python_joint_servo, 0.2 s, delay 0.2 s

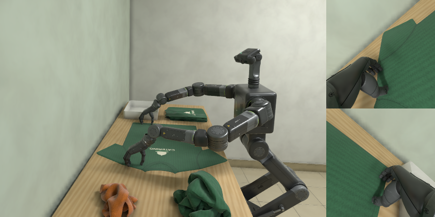R joints 88 38 -98 60 -108 43 -148, 693 -301 17, 0 0 -100, 100 0 0, 60, tips 15 9 125, 21 85 126, 4 84 125, -12 85 122, -28 87 109. L joints 75 39 -70 61 58 -54 25, 685 313 17, 0 0 -100, -100 0 0, 50, tips 15 -16 124, 21 -80 125, 4 -82 125, -12 -79 121, -28 -81 109. Torso joints 240. Base. Camera 515 1469 678, 3 -96 -29, -100 -5 5
right.servo_j([1.544, 0.658, -1.717, 1.040, -1.882, 0.753, -2.578])
right.gripper.move(0.060)
right.move_thumb(0.015, 0.009, 0.125)
right.move_index(0.021, 0.085, 0.126)
right.move_middle(0.004, 0.084, 0.125)
right.move_ring(-0.012, 0.085, 0.122)
right.move_little(-0.028, 0.087, 0.109)
left.servo_j([1.301, 0.676, -1.223, 1.068, 1.016, -0.938, 0.437])
left.gripper.move(0.050)
left.move_thumb(0.015, -0.016, 0.124)
left.move_index(0.021, -0.080, 0.125)
left.move_middle(0.004, -0.082, 0.125)
left.move_ring(-0.012, -0.079, 0.121)
left.move_little(-0.028, -0.081, 0.109)
torso.move(0.240)
base.move(0.000, 0.000, 0.000)

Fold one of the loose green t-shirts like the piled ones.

right.servo_j([1.563, 0.656, -1.754, 1.041, -1.861, 0.740, -2.570])
right.gripper.move(0.061)
right.move_little(-0.027, 0.088, 0.109)
left.servo_j([1.302, 0.681, -1.222, 1.078, 1.015, -0.942, 0.441])
left.gripper.move(0.044)
left.move_thumb(0.015, -0.017, 0.124)
left.move_index(0.021, -0.076, 0.125)
left.move_middle(0.004, -0.078, 0.125)
left.move_ring(-0.012, -0.072, 0.122)
left.move_little(-0.028, -0.075, 0.109)
